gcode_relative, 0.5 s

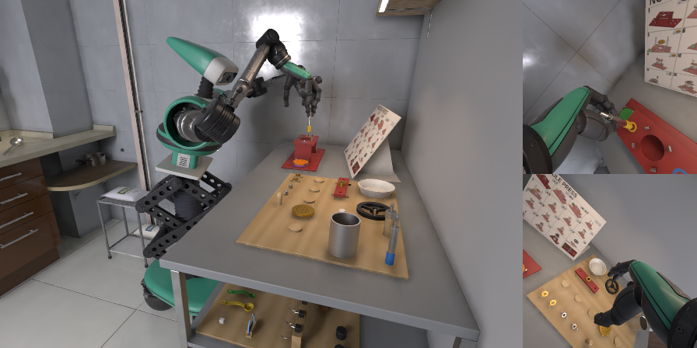R 471 -238 329, 5 0 -100, 100 0 5, 79, tips 15 0 124, 24 93 126, 7 94 125, -10 40 66, -21 39 60. L 558 233 219, 1 0 -100, -58 -81 -1, 7, tips 16 -35 124, 24 -58 125, 6 -57 125, -10 -43 56, -22 -42 51. Base. Camera 387 -1265 447, -5 94 -35, 100 5 0

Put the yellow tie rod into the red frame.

T1 G91 G1 X0.0 Y0.0 Z0.0 A0.0 B0.0 C0.0 S79.3
T2 G91 G1 X-1.2 Y-0.9 Z-13.0 A1.0 B-0.1 C0.2 S0.0
